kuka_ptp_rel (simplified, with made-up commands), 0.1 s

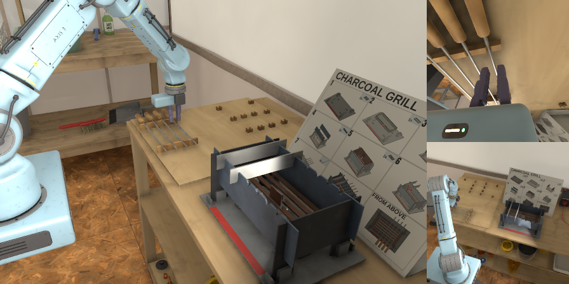R joints -32 47 -8 93 -4 47 96, 558 254 45, 0 0 -100, 100 4 0, 15. Torso joints 425. Base. Camera 209 -739 510, 39 79 -47, 90 -44 1

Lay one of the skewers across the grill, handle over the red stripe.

PTP_REL {A1 -0.02, A2 0.13, A3 0.02, A4 0.34, A5 0.23, A6 -0.57, A7 0.11}
